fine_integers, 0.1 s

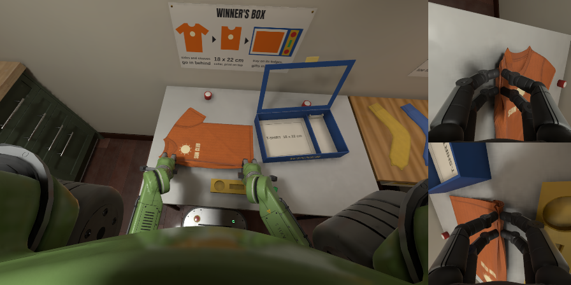R 342 -127 36, 55 0 -84, -84 0 -55, 0, tips 18 -8 145, 18 7 144, -18 8 144, -18 -8 145. L 344 220 36, 55 12 -83, 84 -8 54, 1, tips 19 9 145, 18 -7 144, -18 -7 145, -18 8 145. Base. Camera 92 4 781, 44 3 -90, 7 -100 0
34208,-12688,3590,-18922,18949,-5646,0,1838,-806,14481,1842,747,14370,-1842,814,14385,-1842,-815,14451,34405,22011,3590,19806,18942,7189,59,1853,922,14479,1842,-737,14447,-1842,-737,14450,-1842,806,14475,0,0,0

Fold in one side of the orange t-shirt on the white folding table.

33690,-12729,3183,-18916,18952,-5639,0,1838,2035,12565,1842,-3067,11620,-1842,-3025,11516,-1842,3136,11519,33881,22070,3086,19801,18937,7190,0,1851,-1960,12594,1842,3223,11476,-1842,3194,11474,-1842,-3188,11535,18,-7,-1
